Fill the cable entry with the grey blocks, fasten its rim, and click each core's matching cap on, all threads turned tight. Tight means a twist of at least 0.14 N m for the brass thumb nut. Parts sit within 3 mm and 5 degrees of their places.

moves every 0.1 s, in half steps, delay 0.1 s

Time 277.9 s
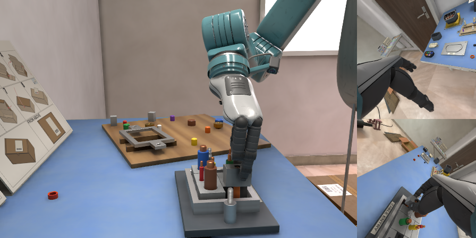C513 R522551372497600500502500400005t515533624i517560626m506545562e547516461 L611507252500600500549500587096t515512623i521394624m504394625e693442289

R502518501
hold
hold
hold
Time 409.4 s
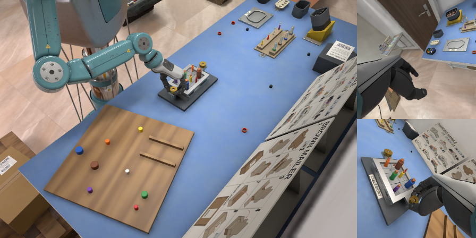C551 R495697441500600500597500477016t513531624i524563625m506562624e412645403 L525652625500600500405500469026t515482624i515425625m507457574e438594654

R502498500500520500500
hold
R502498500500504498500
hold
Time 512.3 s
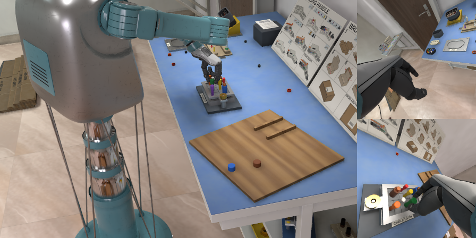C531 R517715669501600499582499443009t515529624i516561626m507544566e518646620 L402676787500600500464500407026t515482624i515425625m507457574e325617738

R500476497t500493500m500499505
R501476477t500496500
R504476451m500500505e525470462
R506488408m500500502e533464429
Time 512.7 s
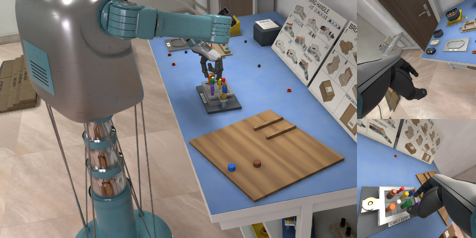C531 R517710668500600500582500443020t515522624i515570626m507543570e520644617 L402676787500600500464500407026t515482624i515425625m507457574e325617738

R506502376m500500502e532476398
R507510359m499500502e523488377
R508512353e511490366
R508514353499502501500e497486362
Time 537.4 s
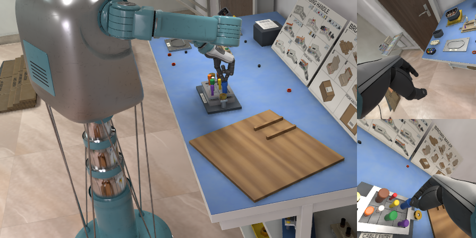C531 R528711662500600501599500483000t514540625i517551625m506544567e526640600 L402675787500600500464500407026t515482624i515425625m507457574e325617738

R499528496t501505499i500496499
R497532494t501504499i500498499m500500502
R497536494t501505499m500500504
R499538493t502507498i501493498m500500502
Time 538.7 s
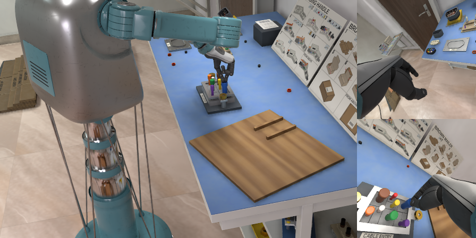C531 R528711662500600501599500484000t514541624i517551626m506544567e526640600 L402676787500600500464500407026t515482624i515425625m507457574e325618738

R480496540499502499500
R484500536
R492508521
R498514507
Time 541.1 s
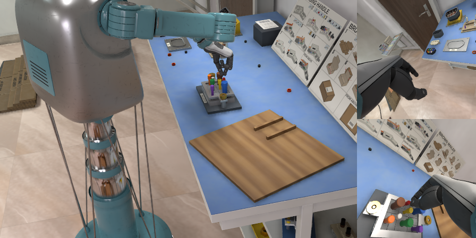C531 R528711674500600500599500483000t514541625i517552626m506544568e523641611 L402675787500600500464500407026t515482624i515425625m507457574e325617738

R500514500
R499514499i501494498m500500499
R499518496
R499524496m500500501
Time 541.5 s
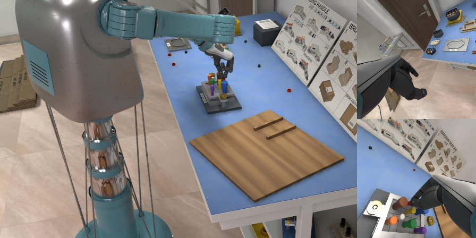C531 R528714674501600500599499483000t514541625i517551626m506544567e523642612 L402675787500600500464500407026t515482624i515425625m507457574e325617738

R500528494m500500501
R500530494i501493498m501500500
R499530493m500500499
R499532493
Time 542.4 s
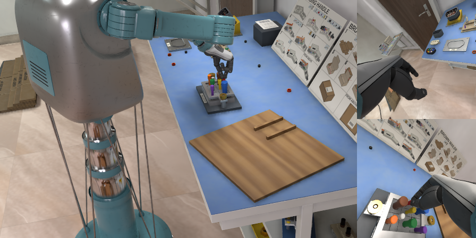C531 R528714674500600500599500483000t514542624i517552626m506544567e523643611 L402676787500600500464500407026t515482624i515425625m507457574e325617738

R483480529i501494498m500500501
R481494530500500500500
R486498526
R494500514
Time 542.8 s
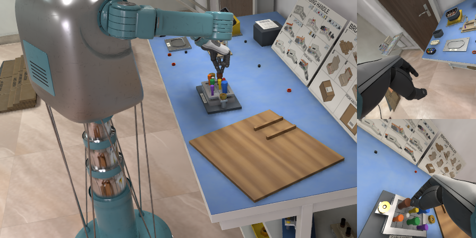C531 R525710679500600500599500483000t514541625i517551626m506544568e522641616 L402675787500600500464500407026t515482624i515425625m507457574e325617738

hold
R500504500
R500510500t502505499i501495499
R500514500m500500501
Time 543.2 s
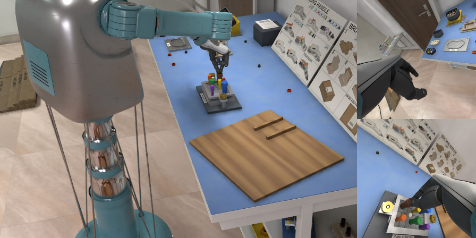C531 R525711680500600500599500483000t513541625i517552626m506544568e521642618 L402675787500600500464500407026t515482624i515425625m507457574e325617738

R500522497t502506498i501494498
R500528494t502504499i500497499
R500534494t502502500i500499500m500500502
R499536493m500500504
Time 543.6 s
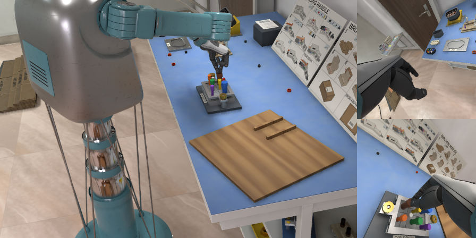C531 R525711681501600501599499483000t513541625i517551625m506544569e521642618 L402675787500600500464500407026t515482624i515425625m507457574e325617738

R500538492t503505499i501495499
Rm500500501
Rm500500499
hold
hold
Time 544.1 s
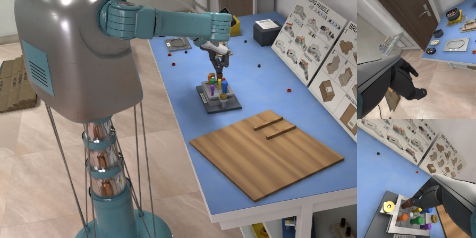C531 R524711681500600502599500483000t512543624i517552626m506544571e521642618 L401675787500600500464500407026t515482624i515425625m507457574e325617738

R500520497
R499504499
R486498494
R472496484i500496499e502498496
R468496480t502504499i500497499e502496496
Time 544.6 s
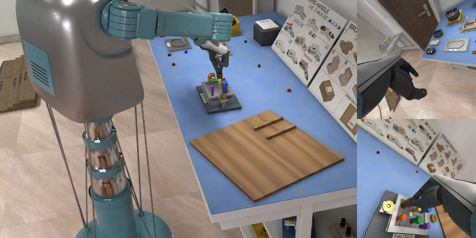C531 R524711680500600500599500483000t513541625i517551626m506544571e521643618 L402676787500600500464500407026t515482624i515425625m507457574e325617738

R474500483m500500501
R486512491t503505498i501495498
R496520496t502506498i501494498m500500499
R500516500t502507498i501493498m500500498
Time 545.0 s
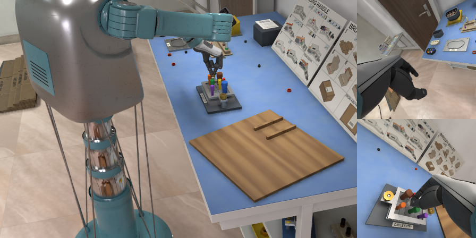C531 R518711677500600500599500483000t513541625i517552626m506544571e521643617 L402675787500600500464500407026t515482624i515425625m507457574e325617738

R500512500t502505499i501495499m500500497
R499514499i501494498
R499518499t502504499i501496499m500500499
R499524496m500500501
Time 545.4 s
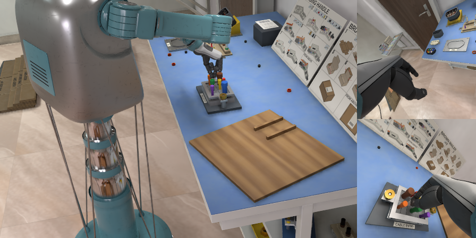C531 R518714677500600500599500483000t513542625i517551626m506544569e520644617 L402675787500600500464500407026t515482624i515425625m507457574e325617738

R499528496i500497499m500500502
R499528496t503505498i501494498
R500530494t503506498i501491497m500500499
Rt503504499i501494498m500500498
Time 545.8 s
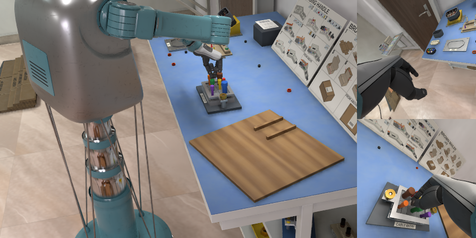C531 R518714677501600501599499483000t512542624i517552626m506544570e520645617 L402675787500600500464500407026t515482624i515425625m507457574e325617738

Rm500500499
R497530494
Rt503502500i500498500m500500502
R499526496
R500502497t503505499i500495498m500500503
R500478503t503506499i501490497m500500499e504484504
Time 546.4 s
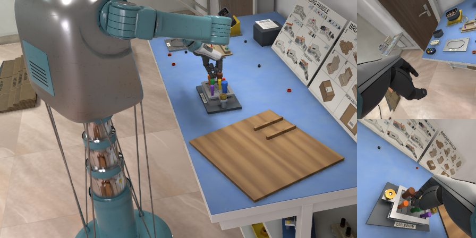C531 R518714677501600501599499483000t512542624i517553626m506544570e520645617 L402675787500600500464500407026t515482624i515425625m507457574e325617738

R488474519i501492498m500500497e498484521
R476482530
R480500523t503505498i501495498
R494512508t502503499i500498500m500500501
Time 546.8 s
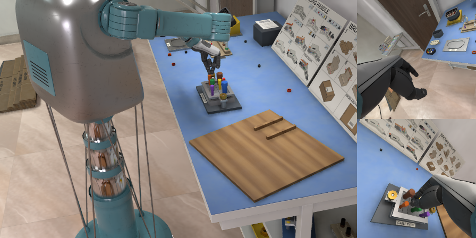C531 R516710680500600500599500483000t513541625i517551625m506544568e519643620 L402675787500600500464500407026t515482624i515425625m507457574e325617738

R503516500t502502499i500501500m500500503
R501512499t502504499i500499500m500500504
R499514499t502508498i501493498m500500501
R499518499m500500498
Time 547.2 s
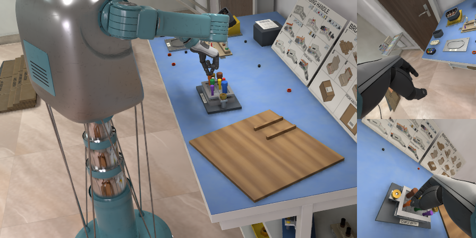C531 R515713681500600500599500483000t513541625i516552626m506544571e518645622 L402675787500600500464500407026t515482624i515425625m507457574e325617738

R499524496m500500497
R499528496t503506498i501494498
R500530494t503507498i502491497m500500498
R500532494
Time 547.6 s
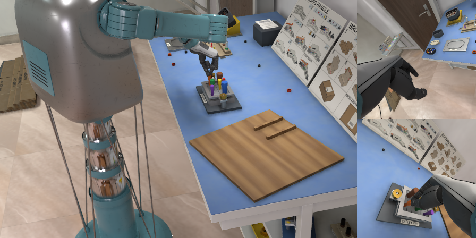C531 R515714681501600501599499483000t513542624i517552626m506544569e518645621 L402675787500600500464500407026t515482624i515425625m507457574e325617738

hold
Rm500500499
hold
hold
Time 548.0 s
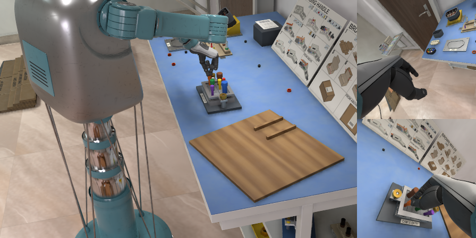C531 R515714681501600501599499483000t513542624i517551626m506544567e518645621 L402675787500600500464500407026t515482624i515425625m507457574e325617738

R500506497
R502484496
R505478476t502503499i499498499m500500501e514482479
R508484452t502502500i499500500m500500503e522482459
R507494442m500500505e521490452
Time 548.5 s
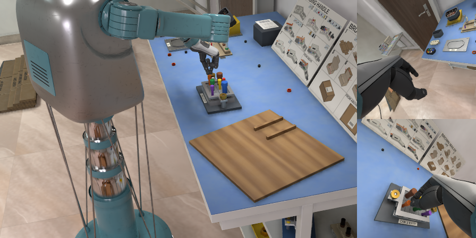C531 R515711679500600500599500483000t513541625i518550625m506544567e520644619 L402676787500600500464500407026t515482624i515425625m507457574e325617738

R508500452m500500505e516496458
R506504473t502507498i501495499m500500503
R502510490m500500501
R499510499m500500499
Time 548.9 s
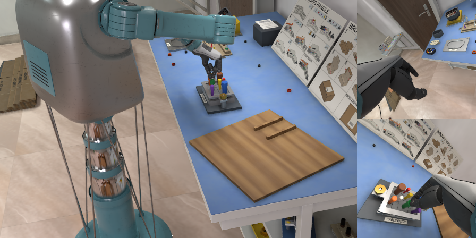C531 R517711669500600500599500483000t513541625i517552626m506543572e523642611 L402675787500600500464500407026t515482624i515425625m507457574e325618738

R500510500m500500498
R500514500m500500498
R500520497t502508498i501491497m500500498
R500526497m500500497
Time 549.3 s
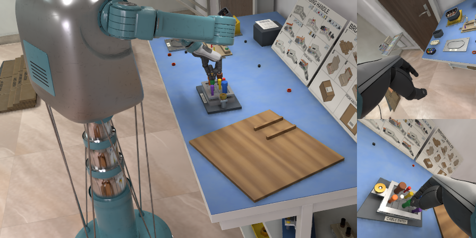C531 R517712669500600500599500483000t513541625i517552626m506544571e523643611 L402675787500600500464500407026t515482624i515425625m507457574e325617738

R500532494
R499532493m500500497
R499534493
hold
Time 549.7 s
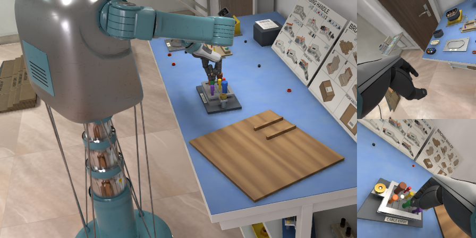C531 R517713669501600501599499483000t513540625i517551626m506544568e523644611 L402675787500600500464500407026t515482624i515425625m507457574e325617738

hold
R500510497
R497488497
R487484482e505488490
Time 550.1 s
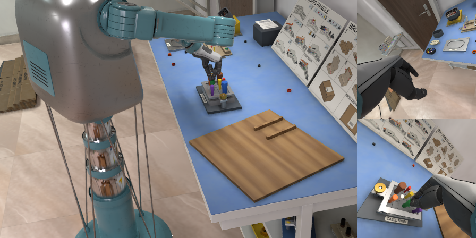C531 R517712669500600500599500483000t513541625i517551625m506544566e523644611 L402676787500600500464500407026t515482624i515425625m507457574e325618738

R475486463t502504498i500498499m500500501e507492481
R470494457t502504499m500500503e505500476
R472500460t502506498i500496499m500500504e504504480
R478500466t502508498i501493498m500500502
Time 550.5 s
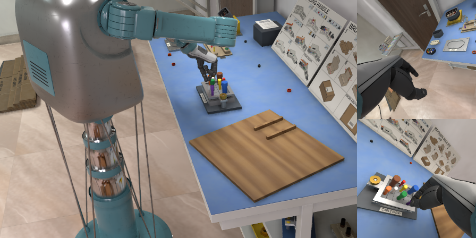C531 R512710662500600500599500483000t513541625i517552626m506543568e524643607 L402675787500600500464500407026t515482624i515425625m507457574e325617738

R480500469i501493498m500500499
R487500480t502507498i501494498
Rt502505499i501496499m500500499
Rt502504499i501498500m500500501
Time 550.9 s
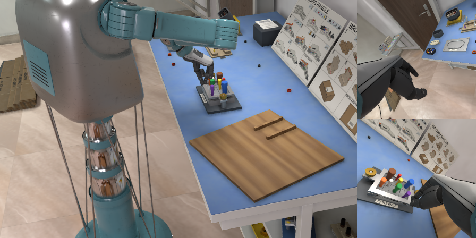C531 R509710657500600500599500483000t513541625i517551625m506543568e524644604 L402675787500600500464500407026t515482624i515425625m507457574e325617738

Rt502503499i500499500m500500503
Rm500500503
Ri500498499m500500503
Rt502505498i501496499m500500501
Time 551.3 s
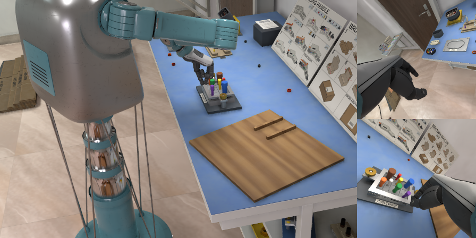C531 R509710657500600500599500483000t514541625i517552626m506543571e524644604 L402675787500600500464500407026t515482624i515425625m507457574e325617738

Rm500500499
Rm500500498
Rm500500497
hold
R509502519
R520504544
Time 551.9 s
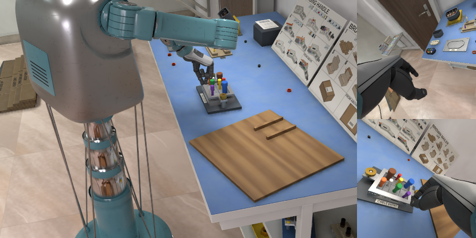C531 R509710657500600500599500483000t514541624i517552626m506543569e524644604 L402675787500600500464500407026t515482624i515425625m507457574e325617738

R524502554t501504498
R523500552
R520500546
R519500542e493492528
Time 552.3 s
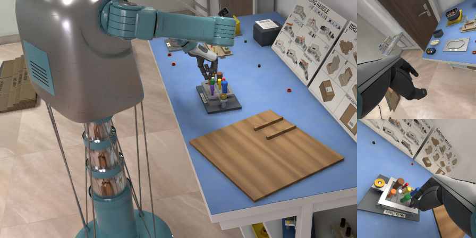C531 R514710668500600500599500483000t514541624i517551626m506543569e523644610 L402675787500600500464500407026t515482624i515425625m507457574e325617738

R518500541e494492527
R519500539i500498499e493494525
R513508526
R505516512i501498499
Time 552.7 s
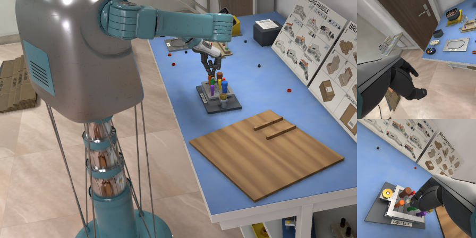C531 R518711676500600500599500483000t514540624i517550625m506543569e521643616 L402675787500600500464500407026t515482624i515425625m507457574e325617738

R500518500t501503499i500501500
R500512500t501503499m500500501
R500514500i500502500m500500502
R500518497
